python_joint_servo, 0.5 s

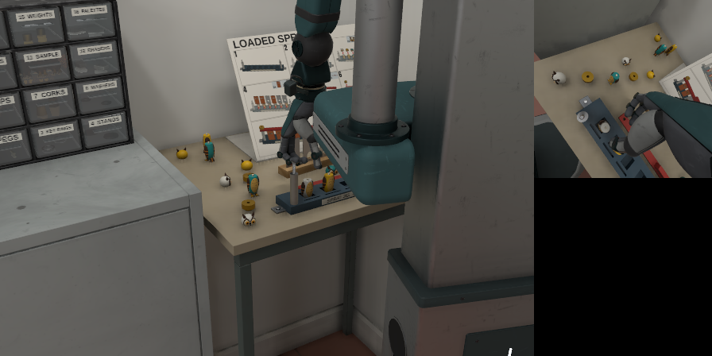R joints -24 37 132 6 -7, 354 145 75, -44 -29 -85, 73 44 -52, 30, tips 15 30 125, 24 76 99, 5 74 105. Torso joints 720. Base. Camera -708 412 551, 90 -15 -42, -17 -98 -2
arm.servo_j([-0.427, 0.644, 2.298, 0.105, -0.129])
arm.gripper.move(0.030)
arm.move_thumb(0.015, 0.030, 0.125)
arm.move_index(0.024, 0.076, 0.099)
arm.move_middle(0.005, 0.074, 0.105)
torso.move(0.720)
base.move(0.000, 0.000, 0.000)

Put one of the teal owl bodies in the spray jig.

arm.servo_j([-0.605, 0.759, 2.006, 0.372, 0.348])
arm.move_thumb(0.015, 0.030, 0.124)
arm.move_index(0.024, 0.076, 0.098)
